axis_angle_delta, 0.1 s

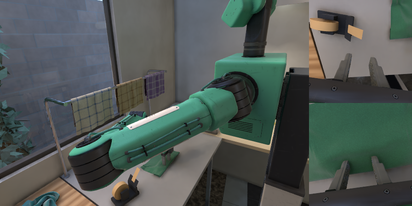R 446 36 24, -1 0 -100, 2 -100 0, 43. L 433 271 202, 0 -1 -100, -23 -97 1, 35. Base. Camera -40 773 730, 56 -75 -34, -81 -58 -5

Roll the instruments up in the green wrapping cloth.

right position: -0.8 -0.1 -0.2; rotation: -0.66 0.73 0.17 0.3
left position: 0.0 0.0 0.0
base: 0.0 0.0 0.0
